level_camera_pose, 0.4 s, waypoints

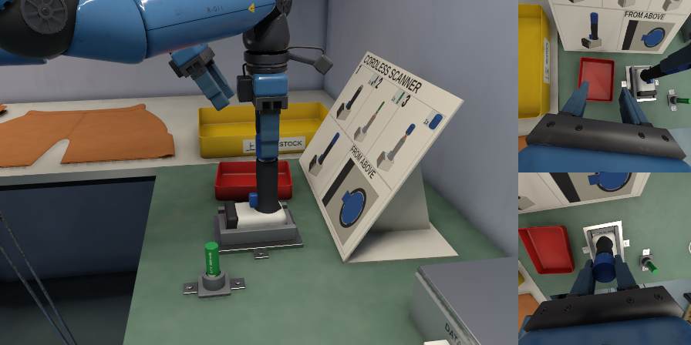R 10 259 677, 0 100 0, 15 0 -99, 36. L -73 221 842, 54 84 -4, -8 0 -100, 56. Base. Camera 427, 0 42 91, 100 1 0
R503565419500600500515500401036 L482555460554584496492500400056 B500500500

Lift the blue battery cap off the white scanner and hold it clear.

R503563419500600500550500413000
